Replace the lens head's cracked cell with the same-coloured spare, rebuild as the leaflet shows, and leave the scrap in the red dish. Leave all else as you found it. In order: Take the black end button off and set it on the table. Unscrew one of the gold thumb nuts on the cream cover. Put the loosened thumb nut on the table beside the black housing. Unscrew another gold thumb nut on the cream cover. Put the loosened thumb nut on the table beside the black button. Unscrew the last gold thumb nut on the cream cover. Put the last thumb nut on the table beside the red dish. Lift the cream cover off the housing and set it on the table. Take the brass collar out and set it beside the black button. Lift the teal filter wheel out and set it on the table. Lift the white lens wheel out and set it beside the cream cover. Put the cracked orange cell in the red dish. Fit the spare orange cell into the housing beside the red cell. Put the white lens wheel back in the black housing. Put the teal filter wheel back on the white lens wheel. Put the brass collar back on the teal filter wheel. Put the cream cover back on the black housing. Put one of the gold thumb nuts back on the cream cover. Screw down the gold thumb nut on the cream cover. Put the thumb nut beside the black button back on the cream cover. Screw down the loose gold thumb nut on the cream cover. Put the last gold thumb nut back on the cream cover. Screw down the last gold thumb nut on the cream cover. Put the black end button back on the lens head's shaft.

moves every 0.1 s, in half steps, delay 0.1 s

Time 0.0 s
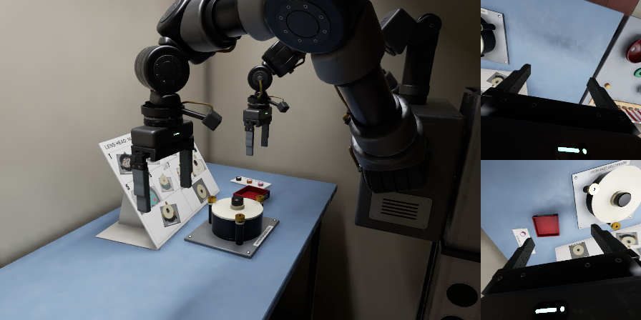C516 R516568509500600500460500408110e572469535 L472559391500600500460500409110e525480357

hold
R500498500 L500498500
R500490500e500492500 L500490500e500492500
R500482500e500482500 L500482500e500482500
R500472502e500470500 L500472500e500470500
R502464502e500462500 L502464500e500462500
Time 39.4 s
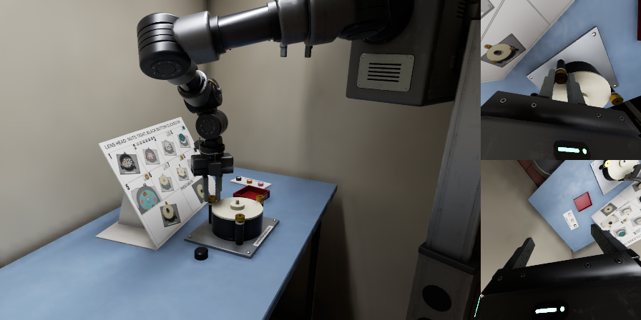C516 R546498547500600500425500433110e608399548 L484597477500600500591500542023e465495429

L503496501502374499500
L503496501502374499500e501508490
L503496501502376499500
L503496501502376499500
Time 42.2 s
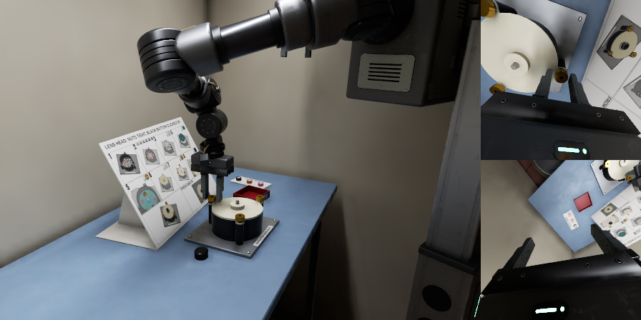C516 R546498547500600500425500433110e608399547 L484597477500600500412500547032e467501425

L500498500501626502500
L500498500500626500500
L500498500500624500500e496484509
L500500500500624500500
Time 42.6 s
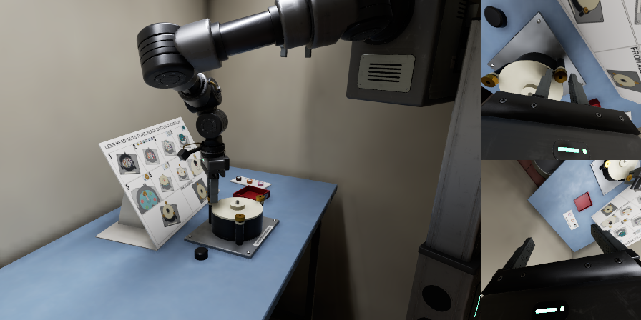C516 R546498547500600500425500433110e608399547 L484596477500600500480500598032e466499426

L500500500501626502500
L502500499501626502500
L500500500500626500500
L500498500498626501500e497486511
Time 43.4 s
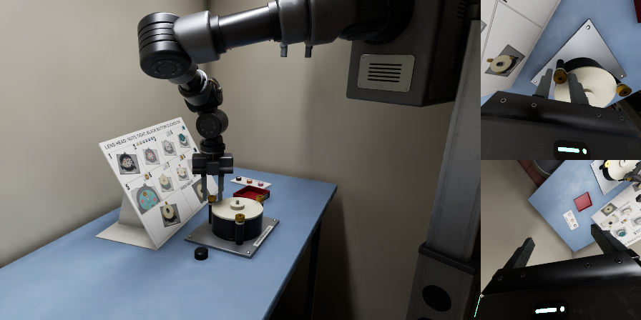C516 R546498547500600500425500433110e608399547 L484597477500600500600500503032e465494429

L500498500500626500500
L502500499500626500500
L500500500500626500500e498486508
L502500499500618500468
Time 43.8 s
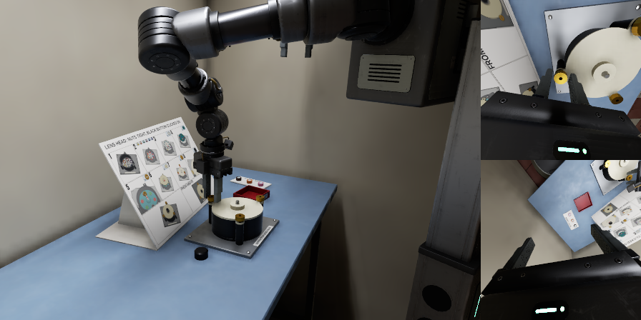C516 R546498547500600500425500433110e608399547 L484596477500600500566500425032e465492431

L500500500500576500500
L500500500500532500500
hold
hold
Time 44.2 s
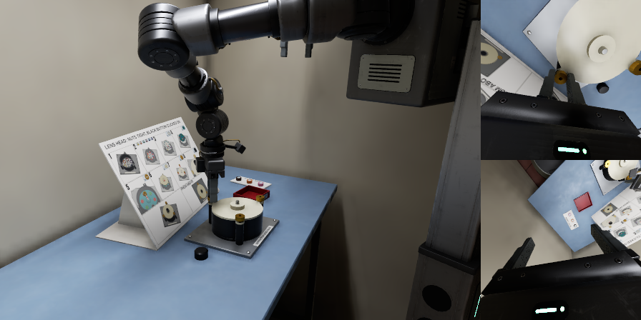C516 R546498547500600500425500433110e608399547 L484597477500600500526500404023e464490432

hold
L500500500500452500500
L500500500500402500500e502508495
L500500500500376500500
L500500500500374500500
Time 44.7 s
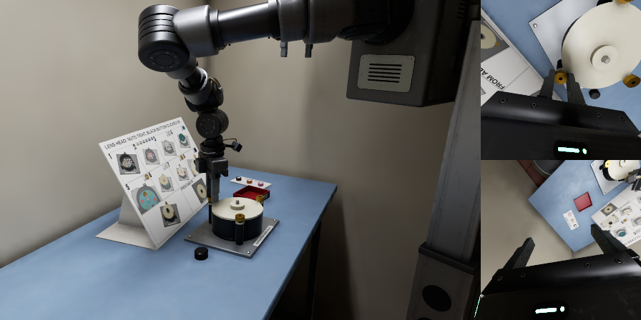C516 R546498547500600500425500433110e608399548 L484596477500600500564500423023e465492431

L500500500500374500500
L502498499502374499500e501508490
L502500499502376499500
L502500499500374500500
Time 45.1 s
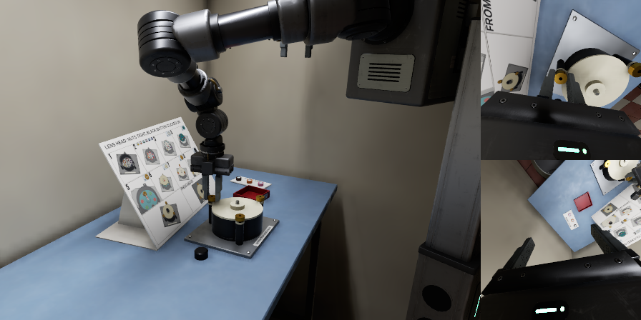C516 R546498547500600500425500433110e608399548 L484596477500600500599500488023e465494430

L504500498500374500500
L504500498500374500500
L504500500502374499500e502508495
L504500500502374499500
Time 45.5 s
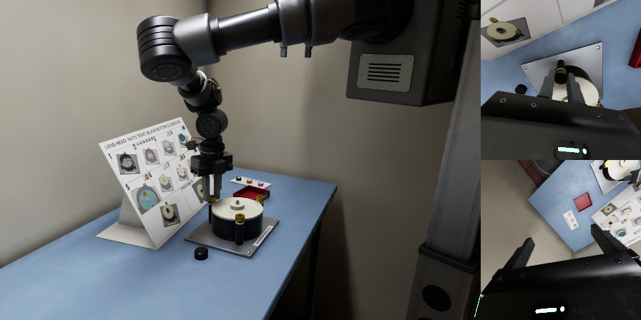C516 R546498547500600500425500433110e608399547 L484596477499600500572500569023e465496428

L504500500501374497500
L504500500501374497500
L505500502502376499500
L505500502502374499500e503508496
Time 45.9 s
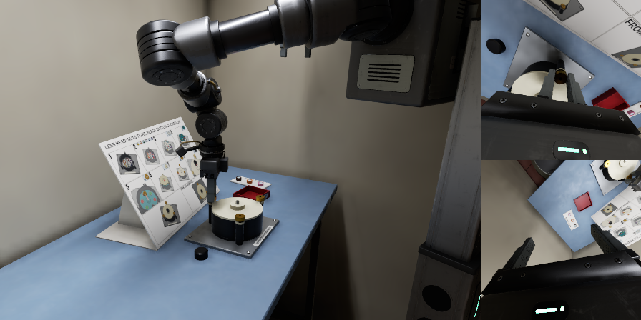C516 R546498547500600500425500433110e608399547 L483596477499600500493500600023e466498427

L505500502502374499500
L505500502502374499500
L504500503502374499500
L504500503502374499500
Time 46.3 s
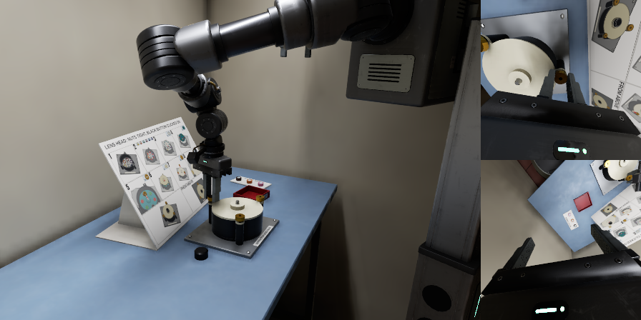C516 R546498547500600500425500433110e608399547 L484596477499600500413500549023e467501425

L504500503502374499500e502506495
L502500504502374499500
L502500504503376501500
L502500504503382501500
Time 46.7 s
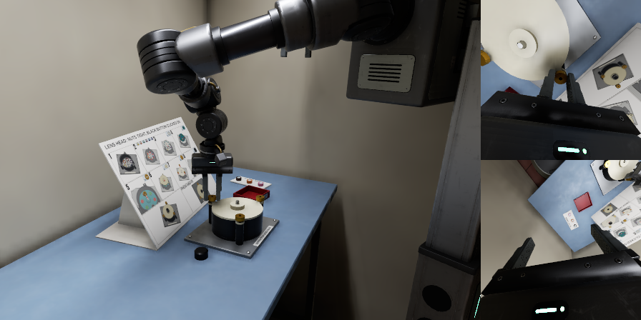C516 R546498547500600500425500433110e608399547 L484596477500600500403500476023e467502425

L502500504502422499500
L502500504502466499510
L502500504502494499509
hold
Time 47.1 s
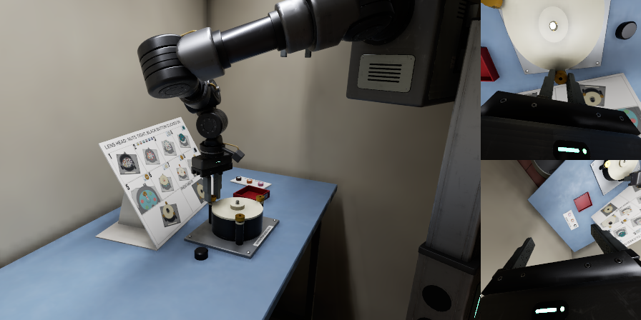C516 R546498547500600500425500433110e608399547 L484596477500600500431500427023e468504424

hold
L500498500500508500500
L500498500501550502500
L500500500501594502500
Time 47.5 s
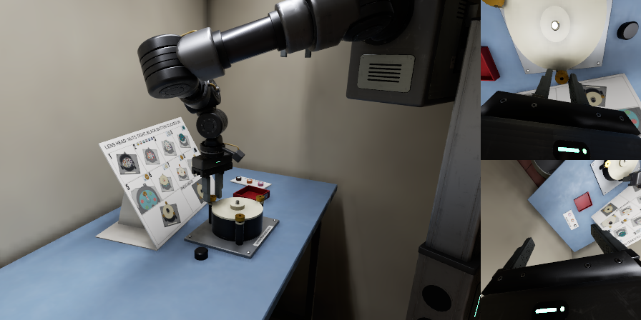C516 R546498547500600500425500433110e608399547 L484596477500600500430500428032e468504424

L500500500500618500500e495484507
L500500500498626501500
L500498500498626501500
L502500499500626500500
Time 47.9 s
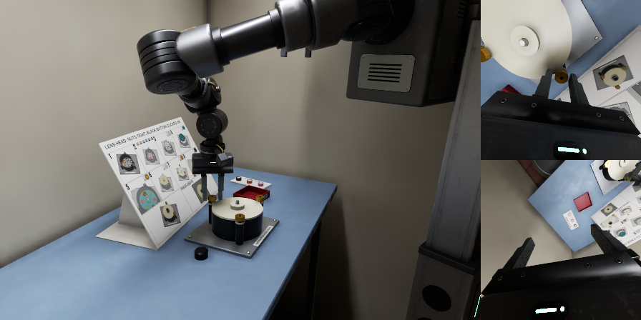C516 R546498547500600500425500433110e608399547 L484596477500600501400500494032e467502425

L500500500500626500500
L499500498500628500500e496486505
L500500500500628500500
L500498500501626502500
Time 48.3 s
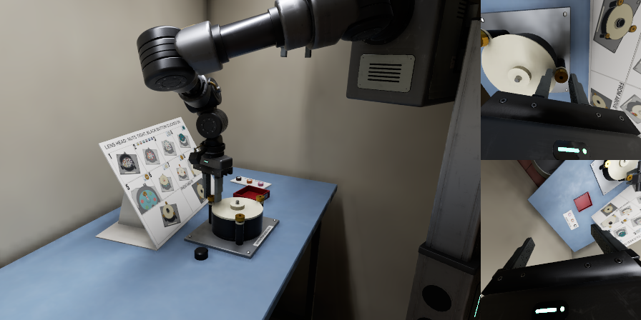C516 R546498547500600500425500433110e608399547 L484596477500600500431500573032e466500426

L500500500501626502500
L500500500498626501500e496486509
L500500500498626501500
L500498500500626500500
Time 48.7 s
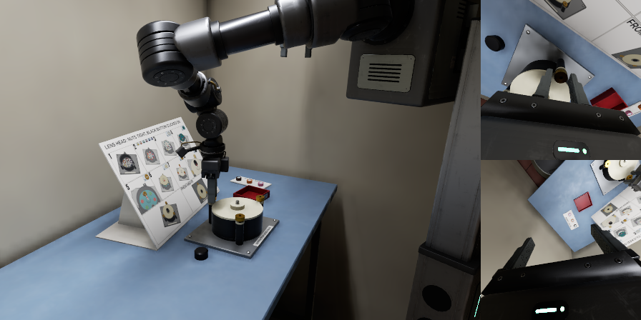C516 R546498547500600500425500433110e608399547 L484596477500600500512500599032e466498427

L502500499500626500500
L500498500500626500500e498488508
L500500500500624500500
L501500502500626500500
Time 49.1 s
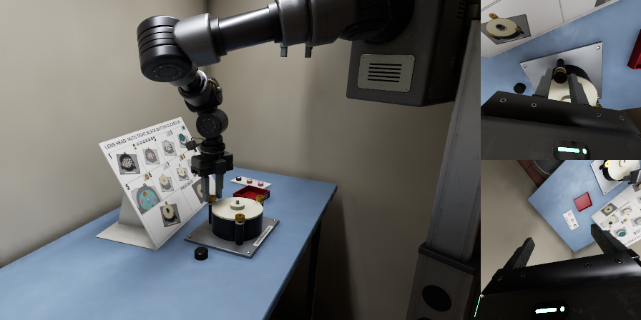C516 R546498547500600500425500433110e608399547 L484596477500600500589500545032e465495429

L501500502500626500500e497484511
L502500499500626500500
L500498500500624500500
L502500499500626500500
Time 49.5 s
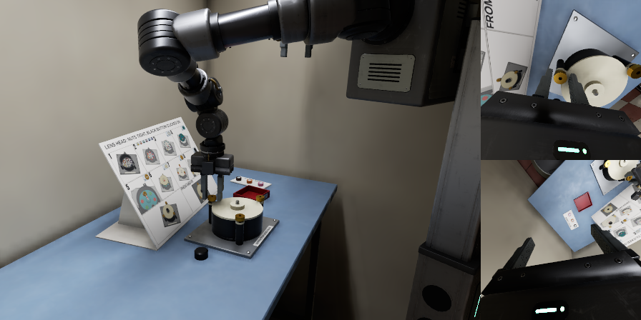C516 R546498547500600500425500433110e608399547 L484596477500600500592500460032e465492431

L500498500500626500500
L500500500500618500468e498484513
L500500500500578500500
hold
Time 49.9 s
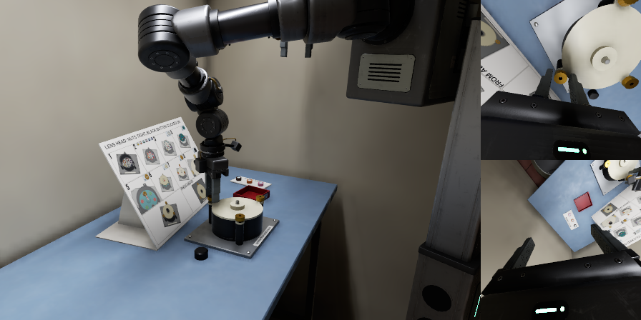C516 R546498547500600500425500433110e608399547 L484596477500600500540500408028e464490432

hold
hold
hold
L500498500500452500500
L500498500500402500500
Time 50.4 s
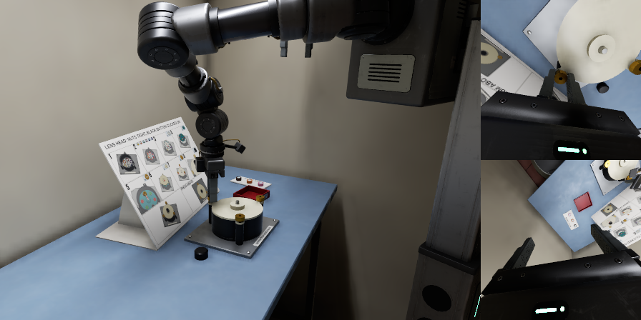C516 R546498547500600500425500433110e608399547 L484596477500600500527500404024e464490432

L500498500500376500500
L500498500500376500500
L502498499500376500500e502508495
L502498499502374499500
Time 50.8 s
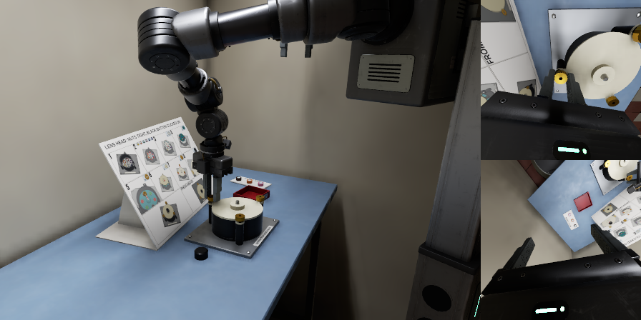C516 R546498547500600500425500433110e608399547 L484596477500600500590500457024e465493430

L502498499502374499500
L502498499500374500500
L502498499500374500500
L503498501500374500500e502510495
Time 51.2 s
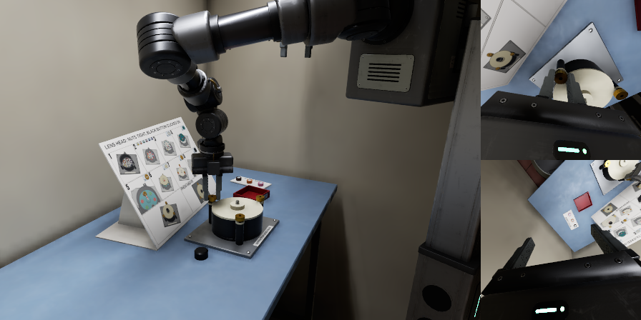C516 R546498547500600500425500433110e608399548 L484596477500600500595500532024e465495429

L504498500502372499500
L504498500502374499500
L504498500501376497500e502506495
L504498500501376497500
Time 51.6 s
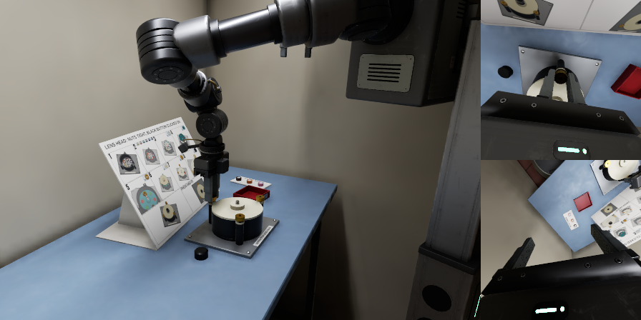C516 R546498547500600500425500433110e608399547 L484596477499600500536500593024e466497427

L504498500502374499500
L505498502500374500500
L505498502502372499500
L504498503502372499500e502508495
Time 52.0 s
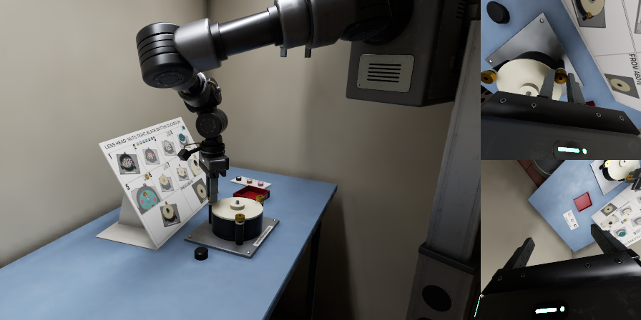C516 R546498547500600500425500433110e608399547 L484596477499600500452500588024e466499426

L504498503502376499500
L504498503502376499500
L504498503502374499500
L504500503502372499500
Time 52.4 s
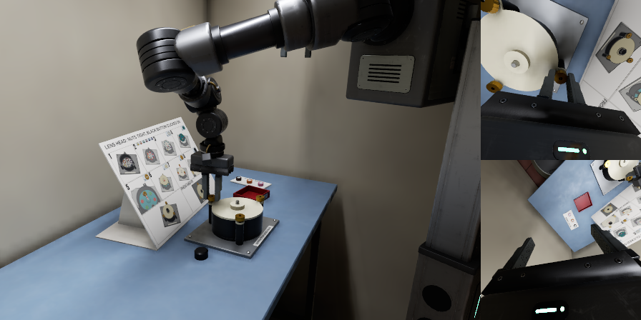C516 R546498547500600500425500433110e608399547 L484596477499600500402499519024e467501425

L503500501502374499500e503506496
L501498502502382499500
L501496502502424499500
L501492502500466500500
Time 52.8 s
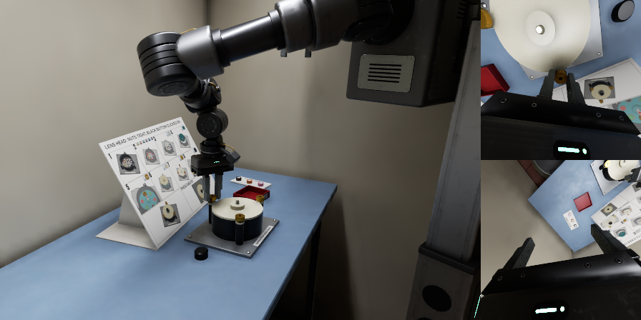C516 R546498547500600500425500433110e608399547 L484596477500600500426500432024e467503424

hold
hold
hold
L502484504500504500500
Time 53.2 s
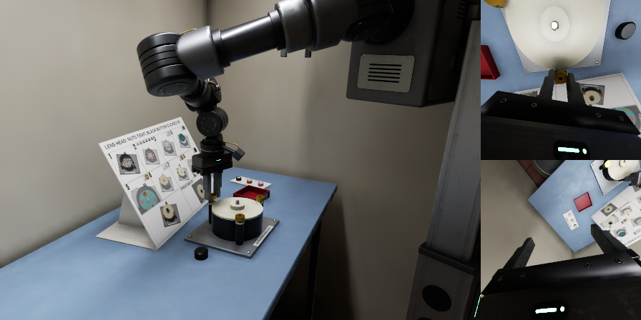C516 R546498547500600500425500433110e608399547 L484595477500600500431500427024e467503424

L505472509500512500500e492474511
L511480524500540500500e492474532
L517500541500572500500e498490551
L523518556500598500500e504508566
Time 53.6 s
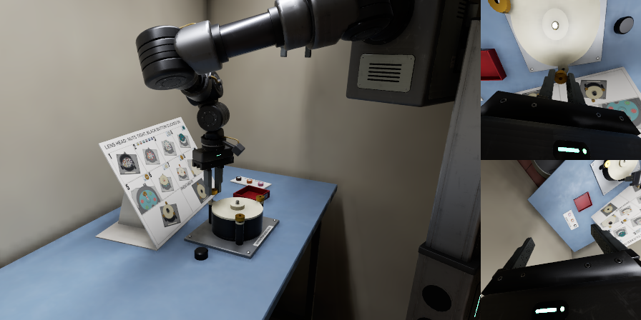C516 R546498547500600500425500433110e608399547 L485592479500600501423500436024e466500426

L528528564500610500500e509514575
L529532566498616501500
L530532568500618500500
L530532568500618500500
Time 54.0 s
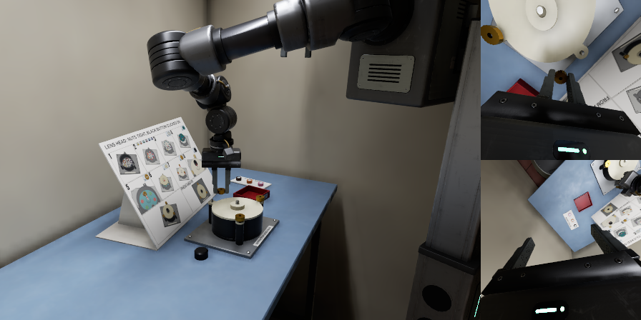C516 R546498547500600500425500433110e608399547 L491597493500600500401500514024e469503445

L529534566501616502500
L528540564501612502500
L526548556501600502500
L517554541501572502500
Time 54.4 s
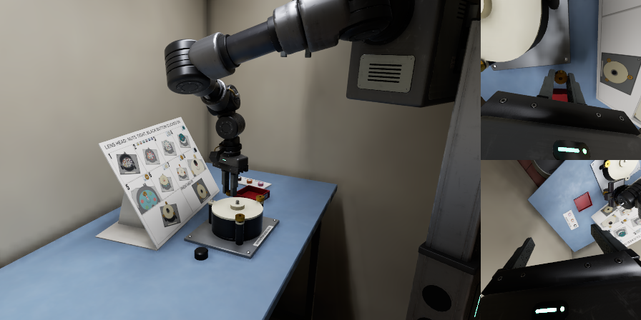C516 R546498547500600500425500433110e608399547 L497605506500600500440500580024e475507460

L510552522500540500500
L504542507500516500500
L501528502
L499514498
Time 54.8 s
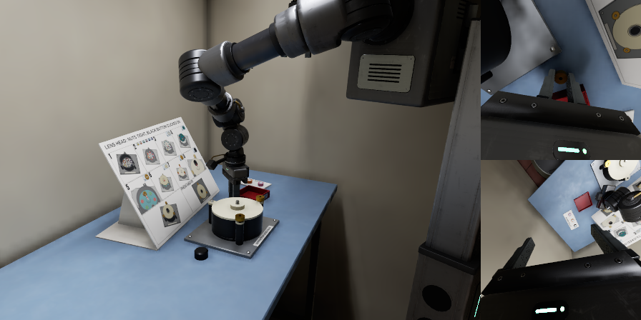C516 R546498547500600500425500433110e608399547 L498614510500600500463500593024e478511464

L501504497502500499511
hold
L500500500500500500500
hold
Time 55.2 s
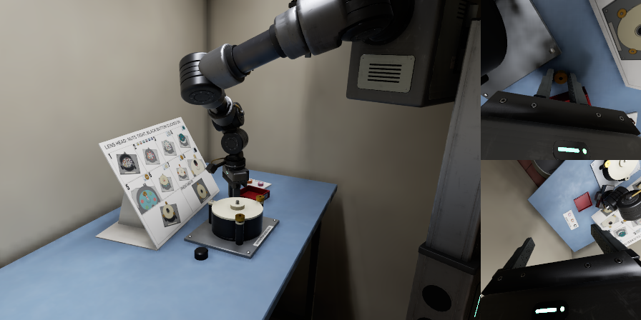C516 R546498547500600500425500433110e608399547 L498616510500600501464500593035e478512463

hold
hold
hold
L500480500
L502460499500502500500
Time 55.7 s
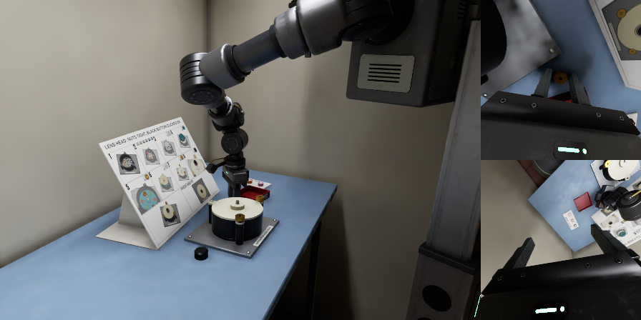C516 R546498547500600500425500433110e608399547 L498616510500600500464500593035e478511464

L502434492500514500500
L504422478500534500500
L504422457500566500500e466434471
L506436435498596501500
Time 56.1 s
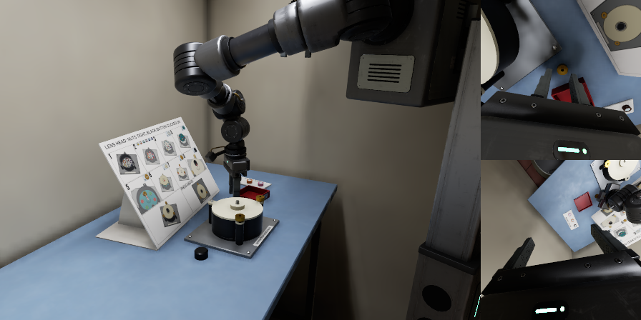C516 R546498547500600500425500433110e608399547 L499605508500600501473499596035e474505461

L507458425498614501500
L507474421498620501500
L507484421499620498500
L507486421499620498500
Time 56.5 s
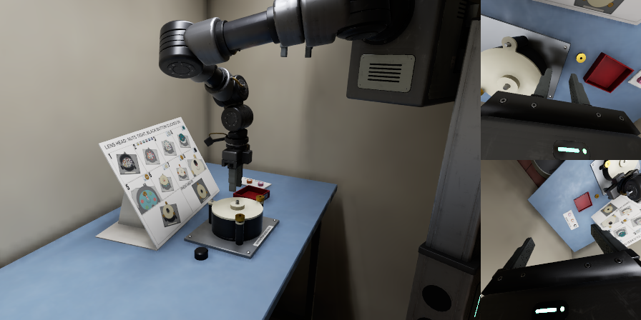C516 R546498547500600500425500433110e608399547 L500595495499600501545500590035e469495452

L509488420498622501500e485478447
L510488422498622501500e486478449
L508488423498620501500e487482443
L508488423500620500500e492486434
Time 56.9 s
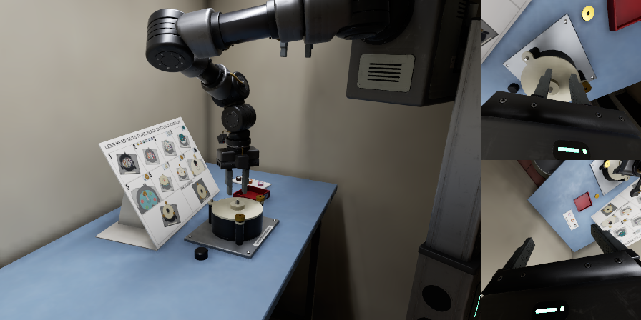C516 R546498547500600500425500433110e608399548 L501592479499600501597500526035e465491441

L507486421500622500500
L507488421498622501500
L509490420498622501500
L509488425497618499500
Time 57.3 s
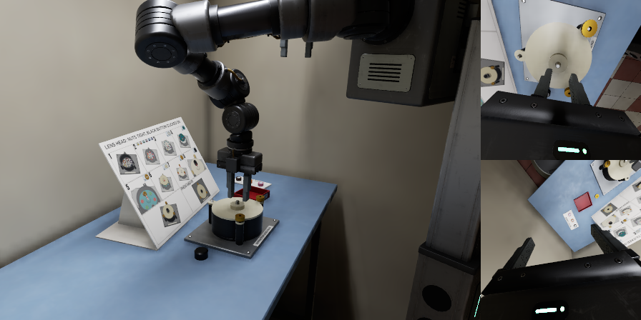C516 R546498547500600500425500433110e608399548 L503590463499600501584501446035e464489427

L507490437499596498500
L505492454500572500500
L503496476500538500500
hold
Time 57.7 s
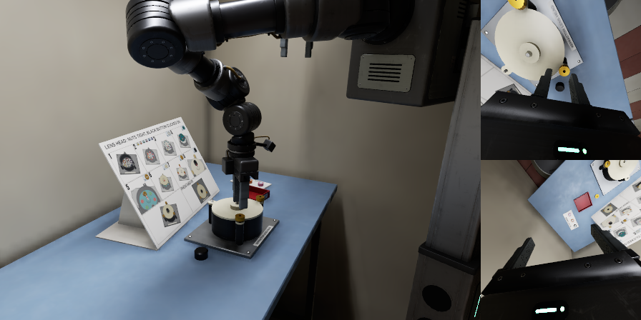C516 R546498547500600500425500433110e608399548 L504588450500600501532501405035e465488413

L500500500500502500500
hold
hold
hold
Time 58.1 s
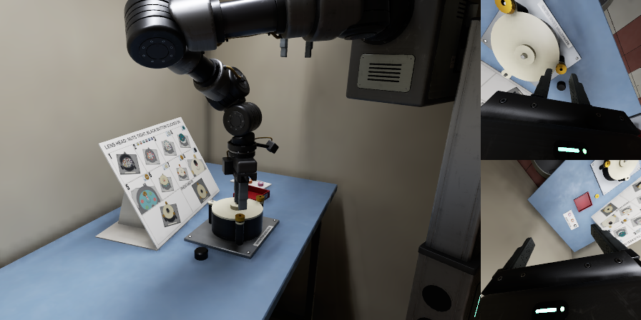C516 R546498547500600500425500433110e608399548 L504588449500600501525501403035e465488411

hold
hold
hold
L499502503
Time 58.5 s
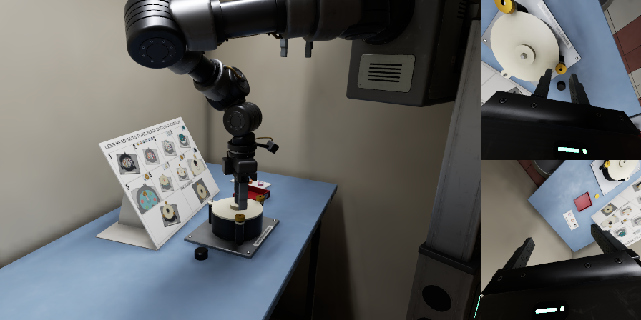C516 R546498547500600500425500433110e608399547 L504588449500600501525501403035e465488411

hold
hold
hold
L500520500498518501500
L501540502498532501500
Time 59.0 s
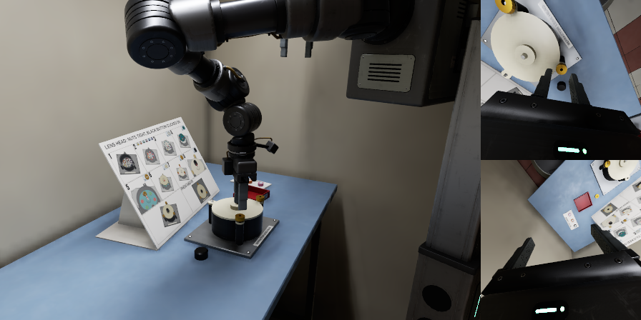C516 R546498547500600500425500433110e608399547 L504588449500600501525501403035e465488411

L503548501500526500500
L500540500
L499524498
L500508500500500500466
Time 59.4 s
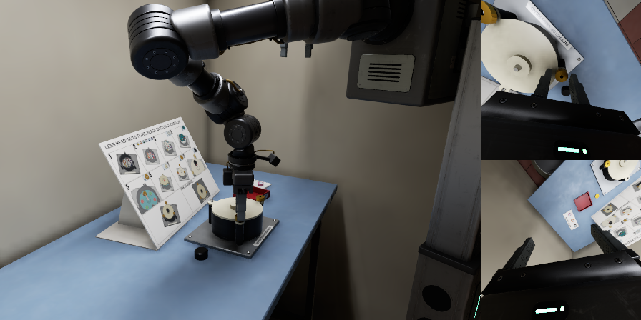C516 R546498547500600500425500433110e608399547 L504596450500600500510500401035e466494413

L502500499
hold
hold
hold
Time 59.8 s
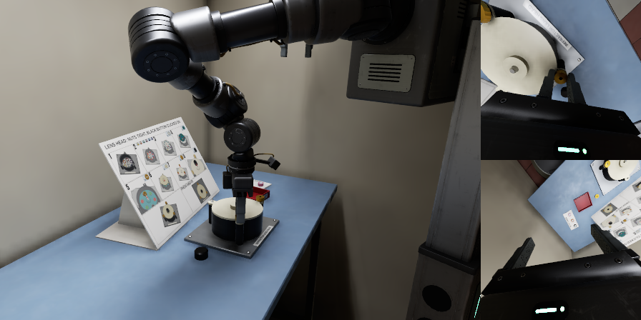C516 R546498547500600500425500433110e608399547 L504597449500600500510500401024e466494412

hold
L501500502502452499500
L501500502502404499500
L501500502502378499500e501500497
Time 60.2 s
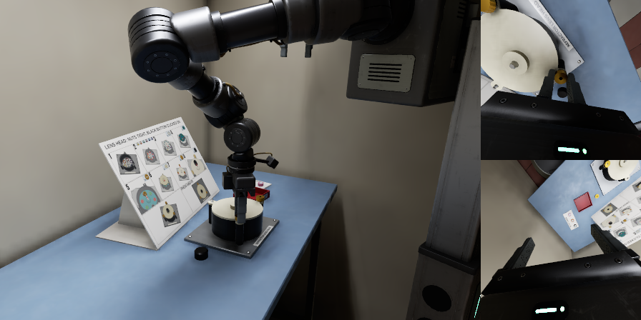C516 R546498547500600500425500433110e608399547 L504597449500600500530500405024e466494412

L501500502502374499500
L501500502500374500500
L501500502500374500500
L501500502500374500500e500502496
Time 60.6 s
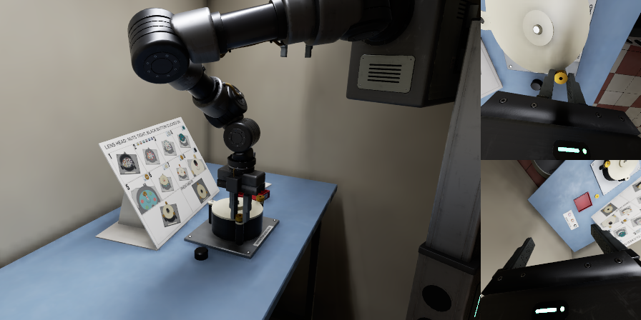C516 R546498547500600500425500433110e608399547 L504597449500600500596500472024e467495412

L501500502502374499500
L503500501500372500500e499498503
L503500501500372500500
L503500501500374500500
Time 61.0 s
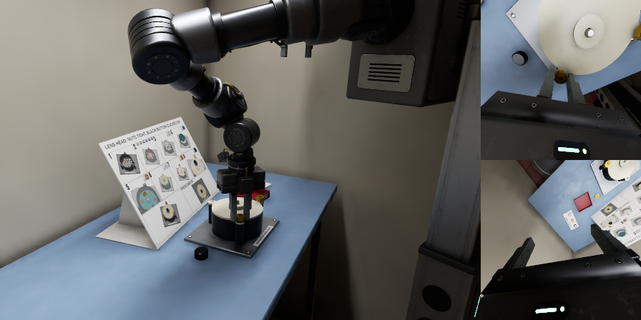C516 R546498547500600500425500433110e608399547 L504597449500600500589500546024e467495411

L503500501500374500500
L503500501500374500500e501502502
L503498501500374500500
L503500501500376500500
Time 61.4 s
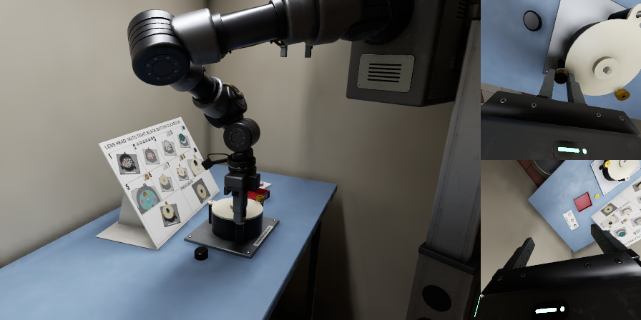C516 R546498547500600500425500433110e608399547 L504597449500600500521500598024e467495411

L501500502500374500500e500500500
L501500502500374500500
L501500502500374500500
L501500502500374500500e499500503
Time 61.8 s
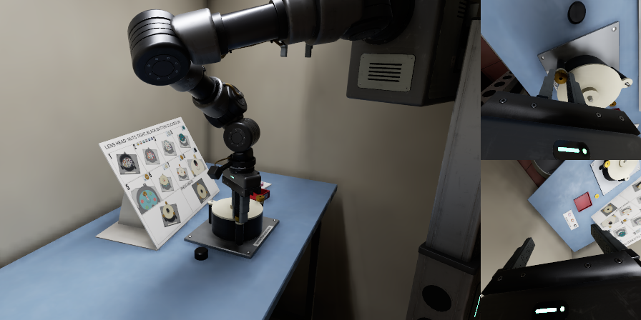C516 R546498547500600500425500433110e608399548 L504597449500600500438500579024e467495411

L501500502500374500500
L501500502500376500500
L501500502501376502500
L501500502501374502500e499502498
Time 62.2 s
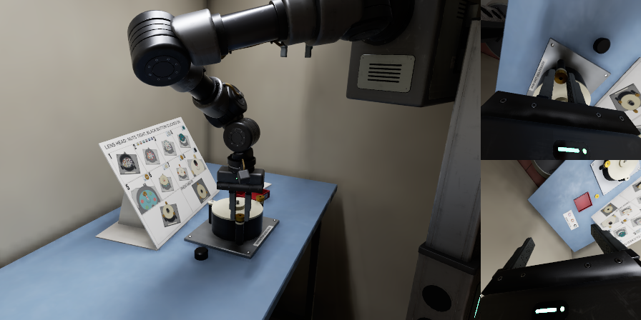C516 R546498547500600500425500433110e608399547 L504597449500600500400500503024e467496411

L501500502502382499500
L501500502502420499500
L501500502500466500510
L501500502500494500509
